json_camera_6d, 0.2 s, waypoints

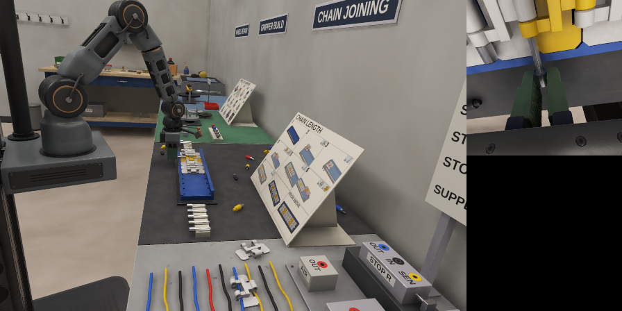R -244 -1 1195, -8 94 33, 19 34 -92, 10. Base. Camera 456, 8 -94 -33
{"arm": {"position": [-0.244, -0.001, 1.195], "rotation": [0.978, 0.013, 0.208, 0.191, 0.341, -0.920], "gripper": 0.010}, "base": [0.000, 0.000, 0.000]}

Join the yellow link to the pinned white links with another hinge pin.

{"arm": {"position": [-0.243, -0.001, 1.195], "rotation": [0.978, 0.011, 0.208, 0.192, 0.342, -0.920], "gripper": 0.000}, "base": [0.000, 0.000, 0.000]}
